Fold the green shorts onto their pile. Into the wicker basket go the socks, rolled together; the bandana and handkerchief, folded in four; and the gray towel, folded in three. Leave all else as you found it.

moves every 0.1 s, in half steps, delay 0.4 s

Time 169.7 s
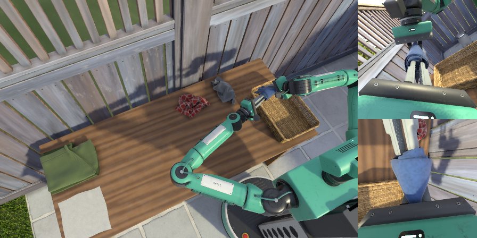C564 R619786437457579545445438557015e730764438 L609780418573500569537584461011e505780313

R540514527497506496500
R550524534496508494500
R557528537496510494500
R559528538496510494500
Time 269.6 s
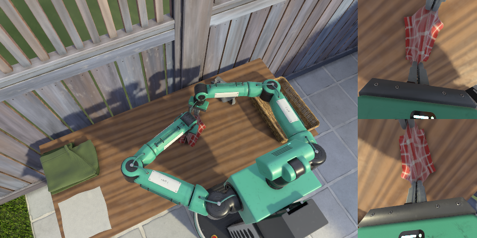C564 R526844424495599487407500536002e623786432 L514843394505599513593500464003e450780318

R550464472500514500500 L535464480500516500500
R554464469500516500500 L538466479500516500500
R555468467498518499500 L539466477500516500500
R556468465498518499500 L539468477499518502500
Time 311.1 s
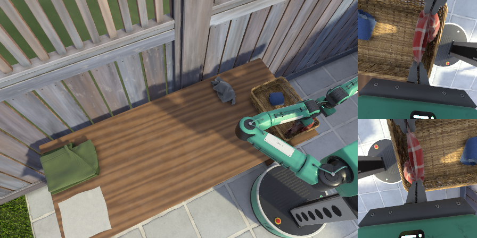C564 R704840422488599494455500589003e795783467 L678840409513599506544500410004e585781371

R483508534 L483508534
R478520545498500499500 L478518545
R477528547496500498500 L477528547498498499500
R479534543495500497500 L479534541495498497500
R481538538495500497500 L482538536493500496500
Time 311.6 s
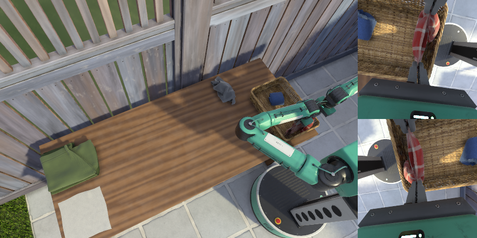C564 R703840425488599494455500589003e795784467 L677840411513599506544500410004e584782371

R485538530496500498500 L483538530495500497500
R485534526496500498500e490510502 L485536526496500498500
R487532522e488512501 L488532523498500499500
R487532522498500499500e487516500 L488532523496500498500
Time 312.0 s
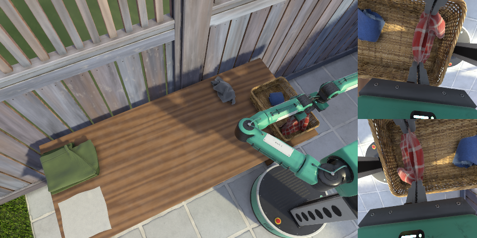C564 R698847435490599490455504589003e793788467 L672847421514599503545496411004e585787372

R488534523496500498500 L488532523
R488532525 L487532522498500499500
R488532523498500499500 L487532522498500499500e509512509
R488532523498500499500 L488532523496500498500
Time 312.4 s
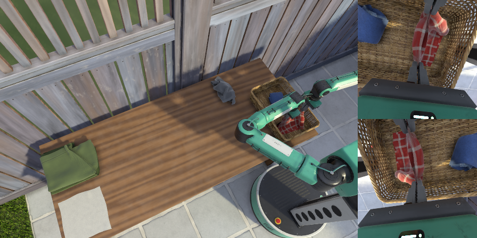C564 R695854440491599488455507589003e791791467 L669854427515599500545493411004e586791372

R488532523496500498500 L488532523496500498500
R488532525 L488532523496500498500
R486532524498500499500 L488532523
R487532522496500498500 L488532523498500499500
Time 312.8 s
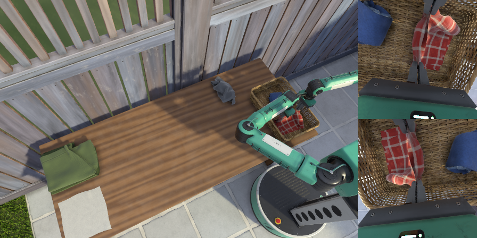C564 R693862446492599485455510589003e789795467 L666862432516599498545491411004e587794374

R491528518 L490528520498500499500
R492522516 L490522515498500499500
R496512509 L495512506498500499500
L499502502
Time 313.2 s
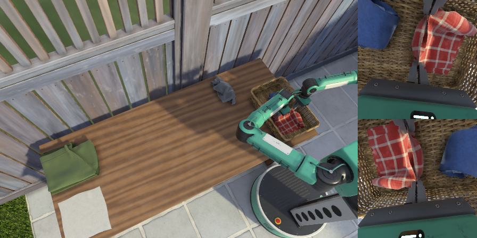C564 R690869451493598483455512588003e785799467 L663869438518598496545488411004e589798375

hold
hold
hold
R500498500498500499510
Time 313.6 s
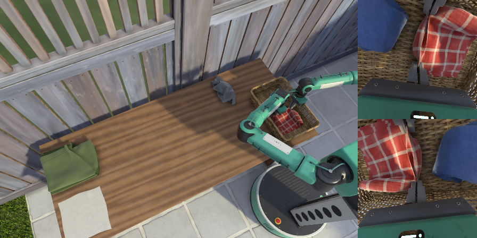C564 R688873455494598482455513588003e784801466 L662873441518598494545486412004e591800376

R499498502498500499521
R496498504
R495498506502500501511
R496492507
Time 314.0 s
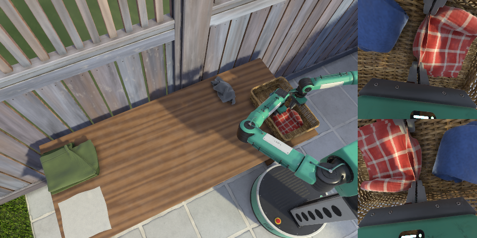C564 R688873455494598482455514588005e784801466 L662873441518598494545486412004e591800376

R499484506504502502503
R497472505505502503500
R498462504507500504500e500474504
R498456504509500504500
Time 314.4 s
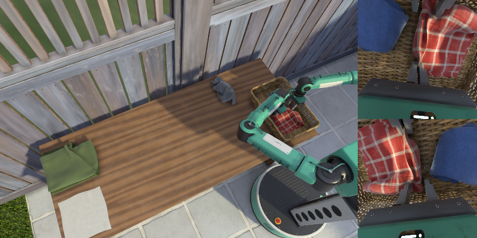C564 R687873456494598482455514588035e783800466 L662873441518598494545486412004e591800376

R499454502509500504505
R499454502509500504500
R498456504507500504500
R498464504507500504500
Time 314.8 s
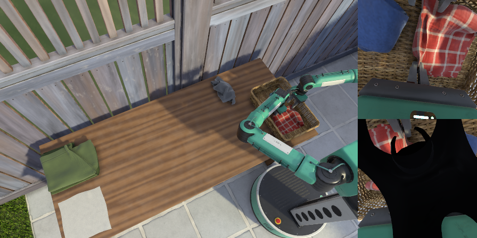C564 R687867458492599486455509589038e784797467 L662873441518598494545486412004e591800376

R497474501
hold
hold
hold
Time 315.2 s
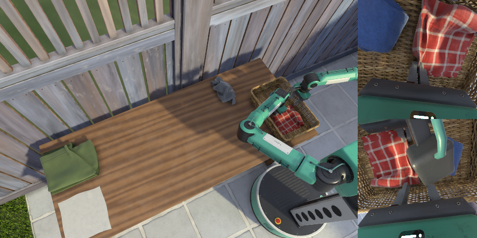C564 R686857459488599492455502589043e786791468 L662873441518598494545486412004e591800376

R504498493501506498500
R505496489502512496500
R508494484502520496500
R511494479501528494500
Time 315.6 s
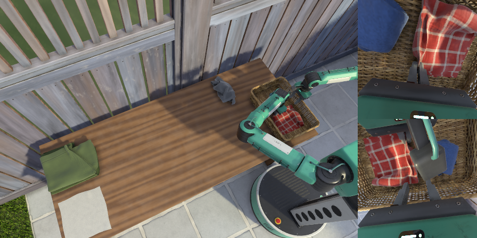C564 R686856459488599493455501589043e786791468 L662873441518598494545486412004e591800376

R513492473502534492500
R512492470502536492500
R512492470502536492500e490488502
R512494470502536492500
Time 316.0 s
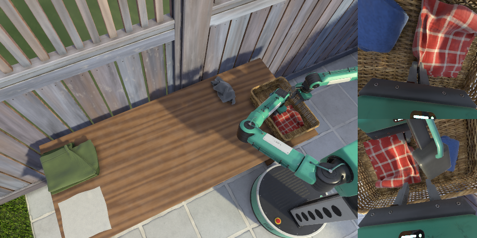C564 R688855456490599495469501595043e786790468 L662873441518598494545486412004e591800376

R514492471502536492500
R514494471502536492500
R513494473501536494500
R514498471501538494500
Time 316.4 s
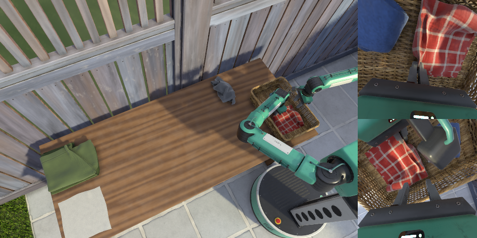C564 R690854450495600499494501600043e785788468 L662873441518598494545486412004e591800376

R512502470500538496500
R512506470499536497500
R514508471498536499500
R514510471498538499500
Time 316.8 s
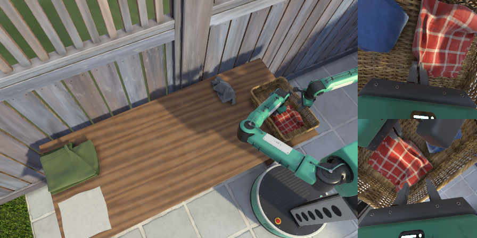C564 R693853444499600501522499598043e783788468 L662873441518598494545486412004e591800376

R514512471500538500500e503508499
R512512470500536500500
R512510470500536500500
R514510471500538500500
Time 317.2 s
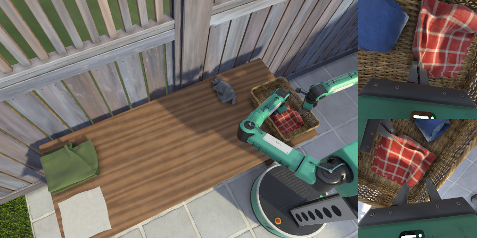C564 R696855439501600500547500588043e784791468 L662873441518598494545486412004e591800376

R514512471501538498500
R514512471499536497500
R512510472498536499500
R511510474500532500500
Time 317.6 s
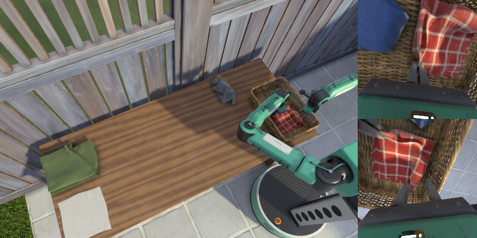C564 R698858433500600500570500572043e785793468 L662873441518598494545486412004e591800376

R510508480500524500500
R507504486500516500500
R504500493500508500500
hold
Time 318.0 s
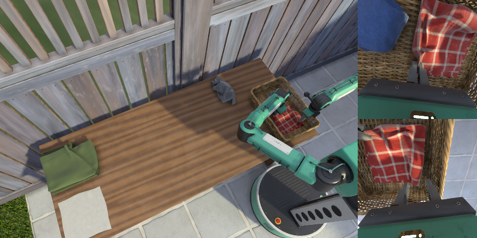C564 R701861427501600500586499552043e785796467 L662873441518598494545486412004e591800376

hold
R499504497
R499510497
R500516496
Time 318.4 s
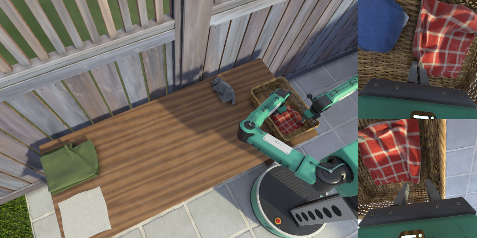C564 R702861426501600500589499545043e785797467 L662873441518598494545486412004e591800376

R499522493
R497526492e494510499
R497528492501502503500
R497528492
R499526493
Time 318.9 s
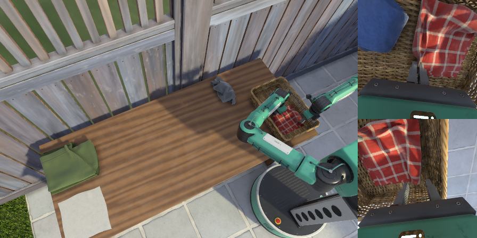C564 R702864425501600500589499545043e785799467 L662873441518598494545486412004e591800376

R500520496
R500512496
R500504496
hold
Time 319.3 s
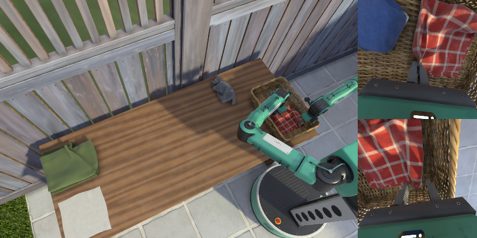C564 R701870424500600500590500544043e783803466 L662873441518598494545486412004e591800376

hold
R501500498500500500493
hold
hold
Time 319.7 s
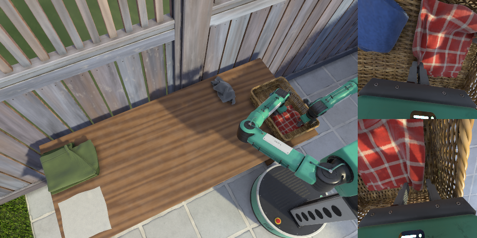C564 R701873424500600500590500544043e783804466 L662873441518598494545486412004e591800376

hold
R501498498500500500491
hold
hold
hold
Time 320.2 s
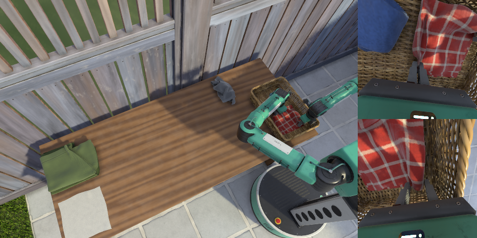C564 R701873423500600500590500545036e783804466 L662873441518598494545486412004e591800376

R501498498500500500491
hold
hold
hold
R500498500502500501491
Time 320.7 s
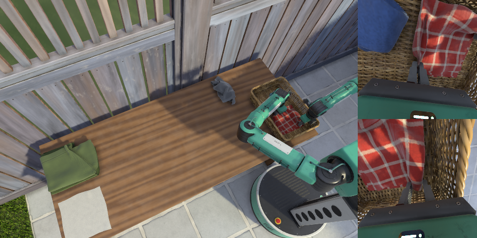C564 R701873423500600500590500545018e783804466 L662873441518598494545486412004e591800376

hold
hold
hold
R501498498500500500495
hold
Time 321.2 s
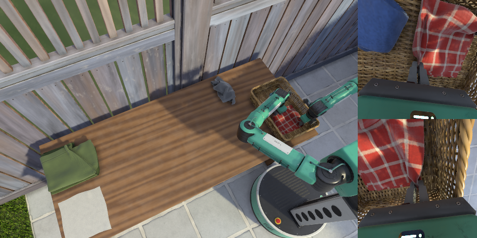C564 R701873424499600500590500545007e783804466 L662873441518598494545486412004e591800376

hold
hold
hold
hold
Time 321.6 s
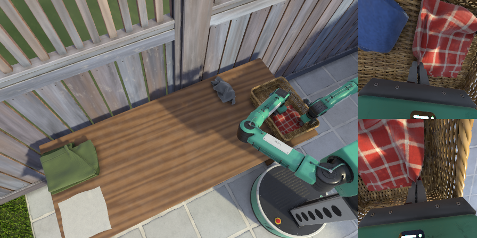C564 R701873424500600500590500545002e783804466 L662873441518598494545486412004e591800376

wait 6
L500498500500500500510
L499498502500500500520
L497498505
L496498507500500500509
L496490507
L497478505
L498462504
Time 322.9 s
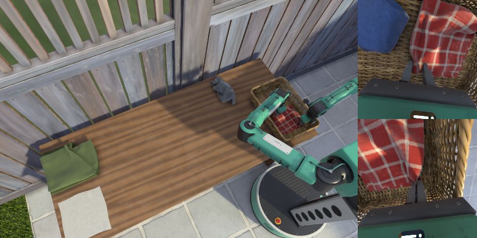C564 R701873424500600500590500545002e783804466 L661873442518598494544486411024e591800377

L497452501e496474503
L498448499e496472503
L499450497500500500503e498474504
L501450498
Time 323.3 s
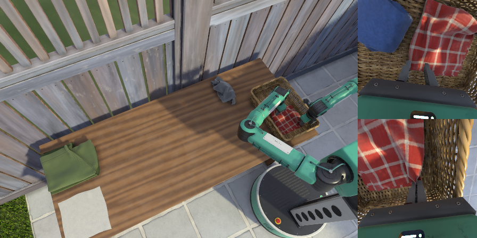C564 R701873424500600500590500545002e783804466 L661869443518598494544486412033e591798377

L496448496502498501500
L479452485501492503500
L462458470500488504500
L447466458499482506500
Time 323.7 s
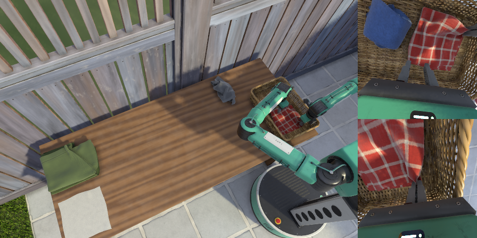C564 R701873424500600500590500545002e783804466 L660859444518598494544486411033e590792377

L437468451500480509500
L434468449500478509500e461470440
L434468449500478509500
L434468449500478509500
